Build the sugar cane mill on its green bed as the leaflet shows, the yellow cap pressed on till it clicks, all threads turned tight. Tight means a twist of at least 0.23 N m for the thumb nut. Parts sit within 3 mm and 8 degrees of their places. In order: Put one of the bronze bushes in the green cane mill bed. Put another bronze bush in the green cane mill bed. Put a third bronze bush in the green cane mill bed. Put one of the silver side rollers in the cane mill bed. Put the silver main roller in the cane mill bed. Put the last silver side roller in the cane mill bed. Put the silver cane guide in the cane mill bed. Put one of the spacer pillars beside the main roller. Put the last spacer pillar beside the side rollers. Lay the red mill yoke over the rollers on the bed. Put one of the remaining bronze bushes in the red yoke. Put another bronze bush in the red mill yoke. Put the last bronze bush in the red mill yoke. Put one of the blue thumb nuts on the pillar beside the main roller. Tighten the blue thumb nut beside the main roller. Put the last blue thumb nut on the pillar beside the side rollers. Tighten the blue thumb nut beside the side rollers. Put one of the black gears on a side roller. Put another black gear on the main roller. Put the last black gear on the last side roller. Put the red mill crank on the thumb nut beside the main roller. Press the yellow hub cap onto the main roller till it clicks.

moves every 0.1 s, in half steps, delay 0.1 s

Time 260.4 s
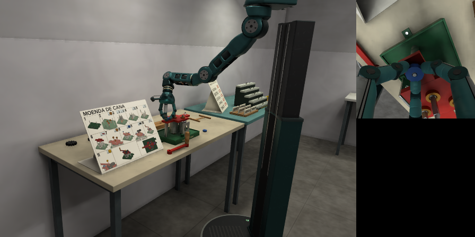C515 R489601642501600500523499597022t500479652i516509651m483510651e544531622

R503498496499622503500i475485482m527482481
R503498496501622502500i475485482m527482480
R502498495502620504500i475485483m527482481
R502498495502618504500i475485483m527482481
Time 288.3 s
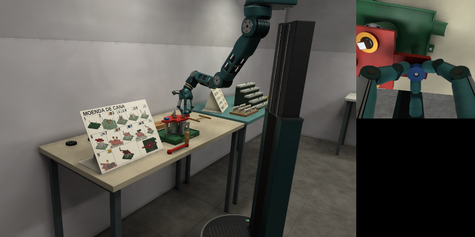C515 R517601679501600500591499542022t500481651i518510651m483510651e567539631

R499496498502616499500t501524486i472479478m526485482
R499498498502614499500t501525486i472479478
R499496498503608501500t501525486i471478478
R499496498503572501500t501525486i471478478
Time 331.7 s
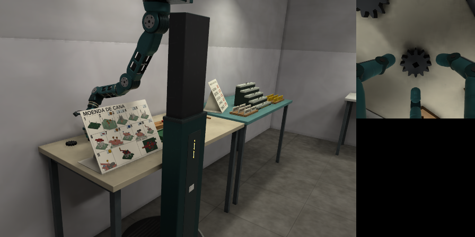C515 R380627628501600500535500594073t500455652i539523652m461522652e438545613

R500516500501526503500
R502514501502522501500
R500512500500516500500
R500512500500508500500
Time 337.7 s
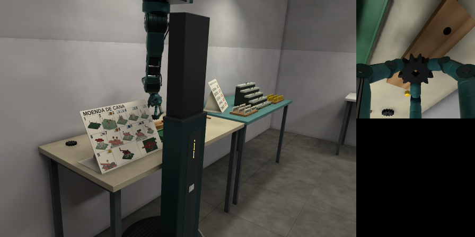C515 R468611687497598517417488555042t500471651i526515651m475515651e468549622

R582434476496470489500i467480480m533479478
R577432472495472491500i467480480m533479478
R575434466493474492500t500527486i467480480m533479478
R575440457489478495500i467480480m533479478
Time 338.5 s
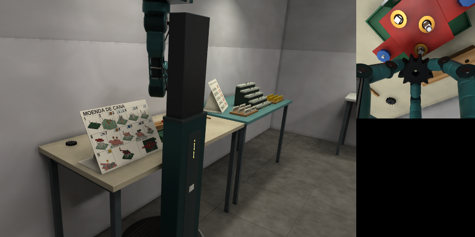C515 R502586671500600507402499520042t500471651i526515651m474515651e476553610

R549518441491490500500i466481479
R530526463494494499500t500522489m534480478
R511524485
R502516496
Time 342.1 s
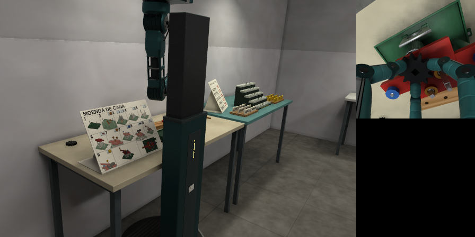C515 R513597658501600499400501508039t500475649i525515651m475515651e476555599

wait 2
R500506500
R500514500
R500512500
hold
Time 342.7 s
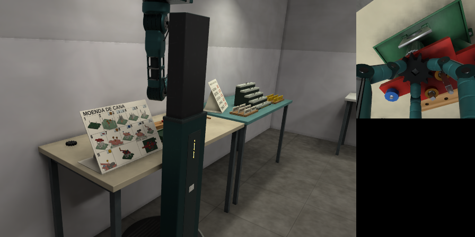C515 R513598658501600500400501508039t500475649i525515651m475515651e476555598

hold
hold
Rt500519491i470483482m531482481
Rt500504498i486492493m515491493
Rt500487502i506503500m494503500
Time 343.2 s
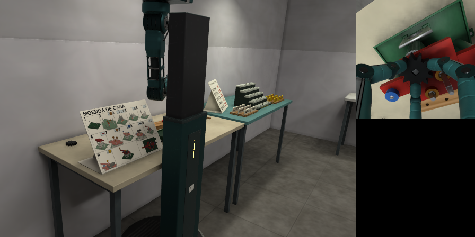C515 R513598658501600500400501508039t500475649i526515651m474515651e476555598

R500502500t500480503i514508501m486508501
R496488498499498502500t500478503i515509501m485509501
R489472499499494502500t500488501i511506501
R464460501500480500500t500498501i503502501m497502501
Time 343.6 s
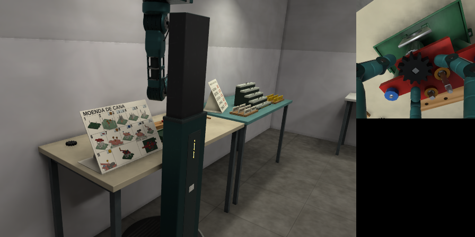C515 R513597658501600499400501507073t500454652i538522652m462522652e476555598

R436452501498466499500t500502500
R408454499498450499500t500502500m501499500
R388462499498440499500
R379476495497436501500
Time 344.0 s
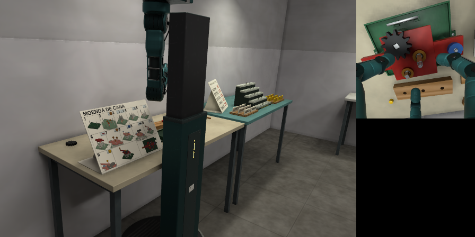C515 R498587658502600499402502479075t500454652i540523653m460523653e474555595

R378486488495434502500
R379496482496434505500
R378504479496434505500
R377508475496434505500
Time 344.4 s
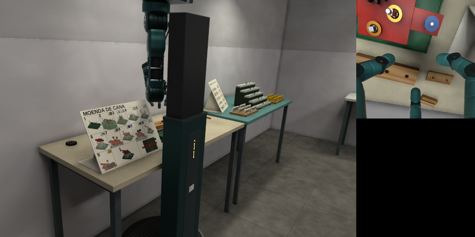C515 R472585655503600497423500436074t500454652i540523653m461523652e474555589

R378512473495434506500
R380514469495434506500
R381514467495436506500
R381514463495436506500
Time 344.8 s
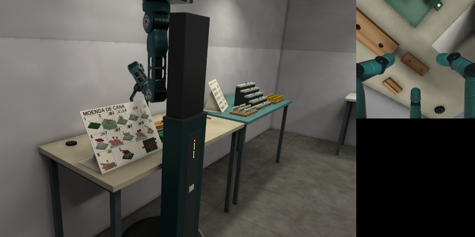C515 R447587649503600495462497408074t500454652i540523653m461523652e476555588

R381514461496438505500
R380514458496440505500
R381514456496442505500
R382514455497446503500
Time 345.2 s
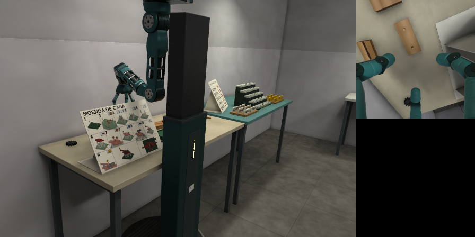C515 R422590640503600494506494400074t500454652i540523653m461523652e473555592

R385514454496448500500
R384516451496448500500
R385518449496450500500
R387524448497452501500
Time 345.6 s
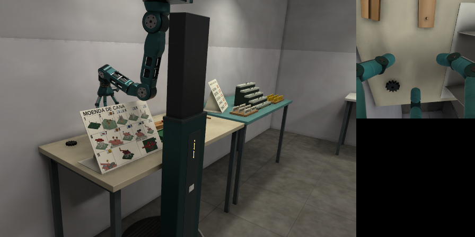C515 R398593630507600493543491410074t500454652i540523653m461523652e462554596

R390530447499454502500
R395542445500454504500
R402552444499454506500
R411566444500456509500
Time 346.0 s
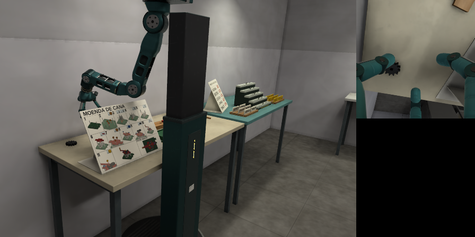C515 R378599620509600496568491427074t500454652i540523653m461523652e449551597

R419574447503460512500
R431576453503464512500
R445572462501470512500
R467560476500482509500
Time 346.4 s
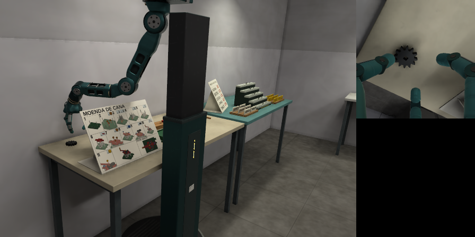C515 R359615608504600499588497453074t500454652i540523653m461523652e439548595

R484544491499492506500
R495522497
hold
R502502501
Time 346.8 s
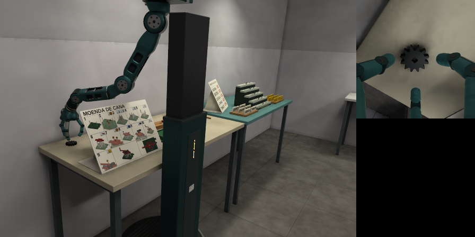C515 R356623606501600499591499458074t500454652i540523653m461523652e435546594

R502502501
R500502500
R497508501
R497518503
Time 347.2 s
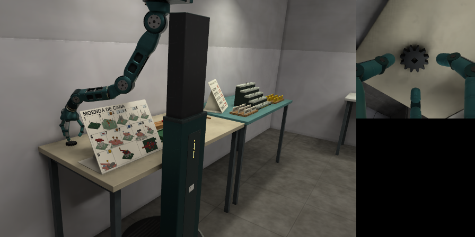C515 R356623606500600499591500458074t500454652i540523653m461523652e435546594

R498530504
R499536502502500501500
R499532502
R500526500
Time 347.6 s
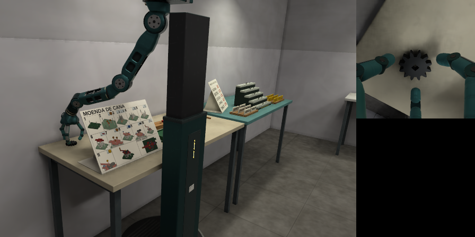C515 R356629606500600500591500458074t500454652i540523653m461523652e432544595

R500518500500502500500
R500512500
R500506500500500500500
R500502500
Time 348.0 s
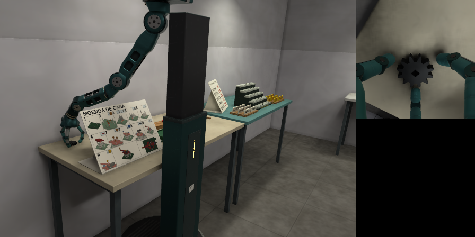C515 R356633606500600500590500457074t500454652i540523653m461523652e428542595

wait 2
Rt500505500i495497500m505497500
R498500499500498500500t500511500i490494500m510494500
Rt500512500i489494500m510494500
Rt500512500i489494500m510494500
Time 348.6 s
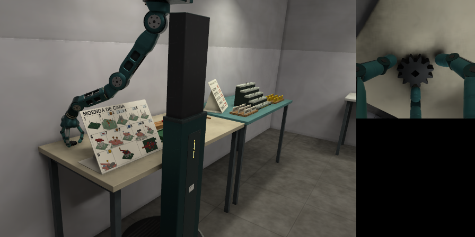C515 R356633606500600500591500458065t500460652i536521653m465520653e428542595

R500500500t500503499i495497498m504498499
Rt500512495i483490493m516491493
Rt500524489i470483483m530483483
Rt500530485i464479477m536479477
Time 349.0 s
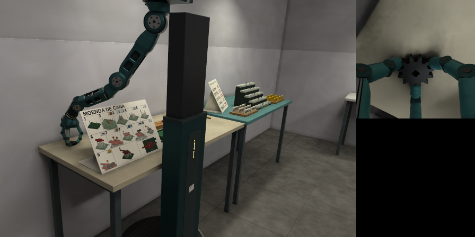C515 R356634606500600500591500458046t500468652i527516652m473516652e428542595

Rt500529486
Rt500527487i466480479m534480479
hold
Ri467481479
hold
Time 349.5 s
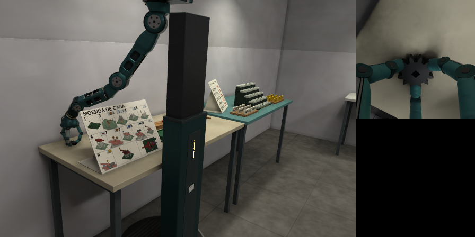C515 R356634606500600500591500458041t500472650i525514651m475515651e428542595

R500498500
R502492501
R503484503498502499500
R510470511499508497500
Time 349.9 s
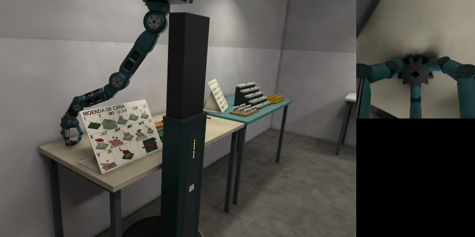C515 R355633606500600500591500458041t500471650i525514651m475515651e428542595

R517454521499512497500
R530438531500518496500
R538428542499522493500
R548424549499528493500
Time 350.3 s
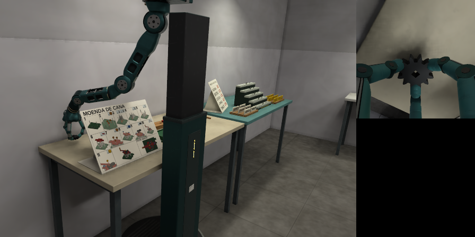C515 R359624610502600500587498451041t500471650i525514651m475515651e436546596

R552424555500530491500
R557426557500532491500
R562428557499532493500
R569432556499534493500
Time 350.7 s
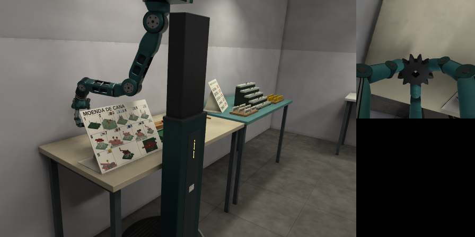C515 R370608621507600498575494434041t500471650i525514651m475515651e444549598

R574438554499532493500
R582448551501532494500
R589458550503532497500
R595468548503532499500
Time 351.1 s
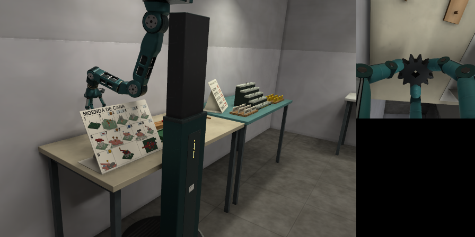C515 R386595633509599495557491418041t500471650i525514651m475515651e451551600

R600474546503530499500
R601480544504530500500
R601484544504530502500
R603486545504530502500
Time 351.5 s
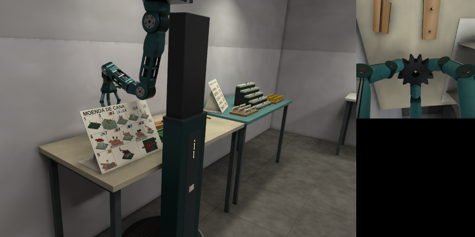C515 R406589642507600495537493407041t500471650i525514651m475515651e462554598

R603486543504528502500
R602486542504528500500
R602488542504528500500
R602488542504528500500
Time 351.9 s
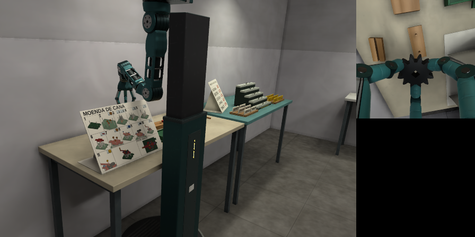C515 R428586652504600496517496402041t500471650i525514651m475515651e471555594

R603488543504528502500
R603488545504530502500
R601488544504528500500
R590488539504526500500
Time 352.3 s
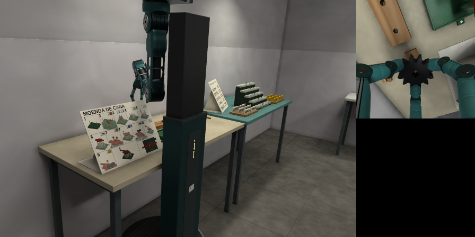C515 R446584659501600497499497400041t500471650i525514651m475515651e474555591

R579490534503522499500
R558494527503516499500
R538496518503510499500
R518496508
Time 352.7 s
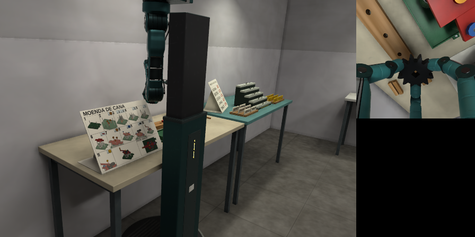C515 R466582668500600499480499402041t500471650i525514651m475515651e473555594

R505498503501502498500
hold
hold
B499500499
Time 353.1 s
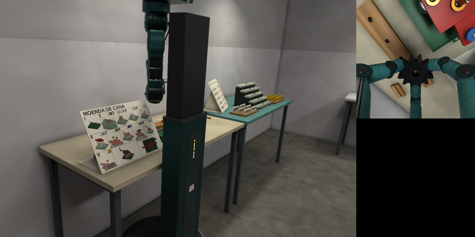C515 R468581669500600500478500402041t500471650i525514651m475515651e473555594

B490500491
B475501477
B461501462
B454502456
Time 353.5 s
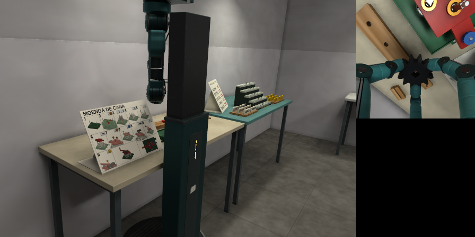C515 R473582668501600500475500403041t500471650i525514651m475515651e477555592

Rt500527487i467480478 B456502458
B466501468
B482500485
hold
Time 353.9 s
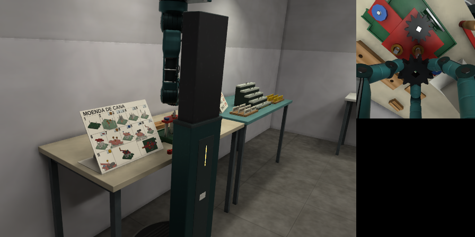C515 R500581656500600500464500407041t500471650i525514651m475515651e493555583

hold
hold
hold
hold
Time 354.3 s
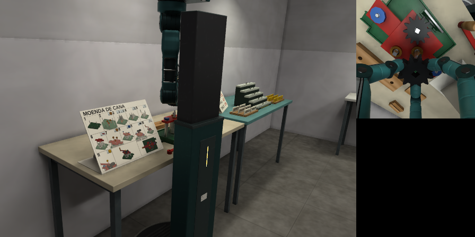C515 R499582657501600500463500407041t500471650i525514651m475515651e494555582

hold
hold
hold
hold
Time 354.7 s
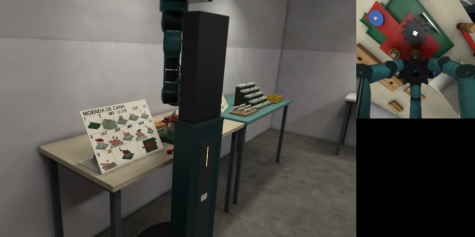C515 R500581656500600500463500407041t500471650i525514651m475515651e494555582

hold
R503508497500502500500
R503520497500504500500
R501532498500504500500
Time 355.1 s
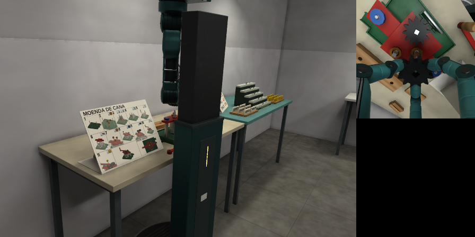C515 R500582657501600500463500407041t500471650i525514651m475515651e494555582

R500536500500504500500
R500532500
R500528500
R501530498502498501500
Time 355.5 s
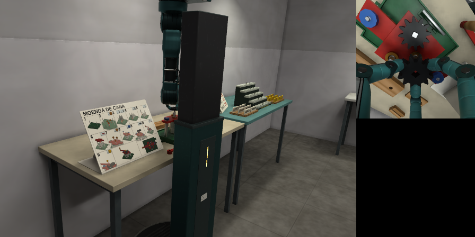C515 R500589656501600499460500408041t500471650i525514651m475515651e494555579

R501534498502496501500
R501536498500496500500
R500532500
R500524500
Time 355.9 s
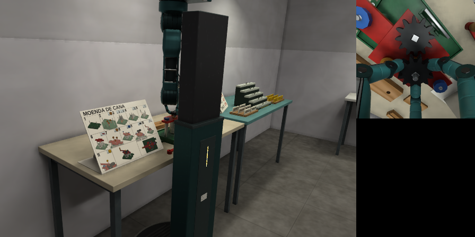C515 R500597656500600500462500407041t500471650i525514651m475515651e494555576

R500514500
R500506500
hold
hold
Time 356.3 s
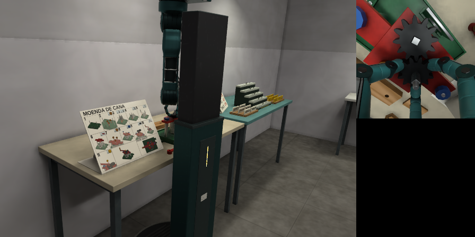C515 R500600656500600500462500407041t500471650i525514651m475515651e494555575

Rt500514495i482489492m519489492
R500500500t500499500i499500500m501500500
Ri501500500m499500500
R500500500t500499500m499500500
R500488500t500499500i501500500m499501500
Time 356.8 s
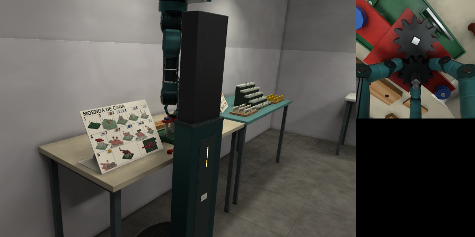C515 R500600656500600500462500407046t500469651i527516651m472516651e494555575

R500472500t500498500i501501500m499501500
R500460500t500491500i508505500m492504500
R500458500t500488501i511506501m490506501
R500460500
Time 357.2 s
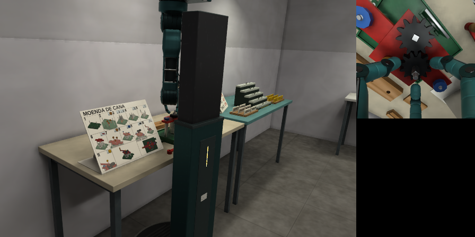C515 R500594656500600500462500407058t500462651i532519652m468519652e494555576

R500466500
R500480500m498501500
hold
hold
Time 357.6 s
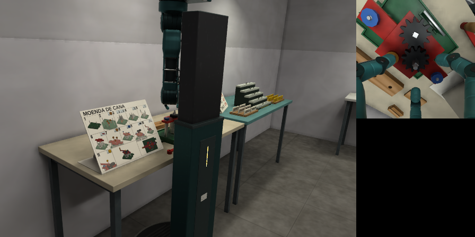C515 R500588656500600500462500407072t500455652i539522652m462522652e494555578

hold
B497500500
B487500500
B473500500
B460500498
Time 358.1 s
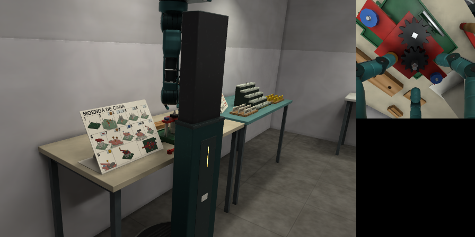C515 R501588655501600500463500407073t500455652i539522652m461522652e495555577

B449500497
B442500498
B437500499
B438500499
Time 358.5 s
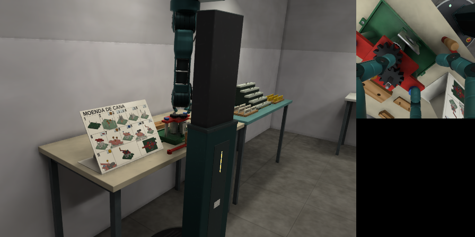C515 R516588641501600500463500407073t500455652i539522652m461522652e510555563

B441500499
B447500500
B457500500
B469500500
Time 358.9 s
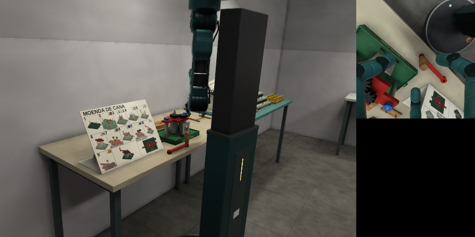C515 R535588624500600500462500407073t500455652i539522652m461522652e528555546

B483500500
B495500499
B501500496
B501500490
